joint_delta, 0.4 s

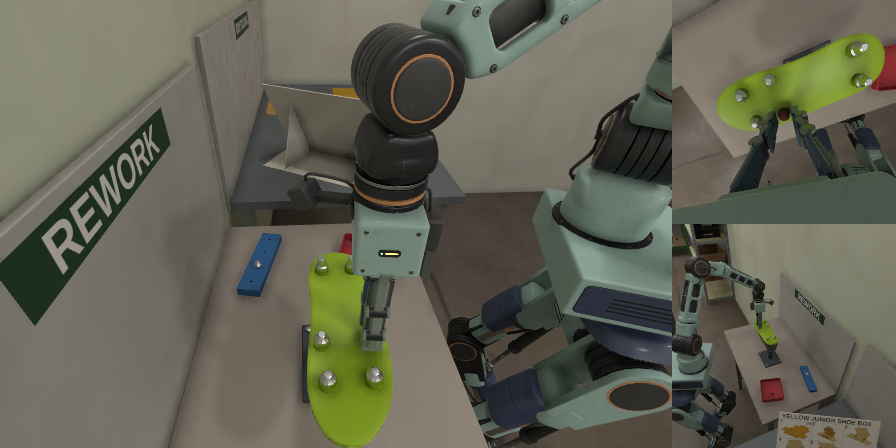R joints -73 28 -36 103 19 56 -165, 371 334 235, 0 0 -100, 24 -97 0, 25. Torso joints 364. Base. Camera 345 608 576, 21 -78 -58, -96 -28 2

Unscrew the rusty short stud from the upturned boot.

R443519420499547518835500 T499 B500500500
